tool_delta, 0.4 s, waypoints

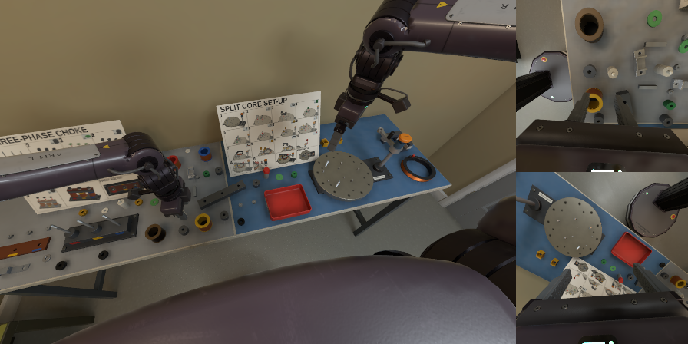R 243 397 408, 0 100 0, -61 0 -79, 110. L -247 597 262, 0 100 0, -15 0 99, 44. Base. Camera 711, 0 82 57, 100 0 0

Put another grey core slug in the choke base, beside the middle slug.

R500499500500500500500 L381500532500500504500 B500500500
